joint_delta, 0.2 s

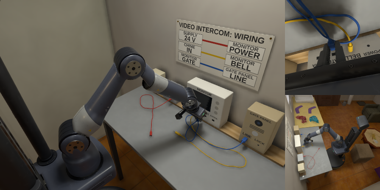R joints 19 51 77 20 27 -34, 651 -169 59, 48 -1 -88, 1 100 0, 15. Torso joints 472. Base. Camera -36 -611 768, 49 66 -56, 77 -64 -8

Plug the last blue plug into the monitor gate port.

R500510475474514529485 B500500500
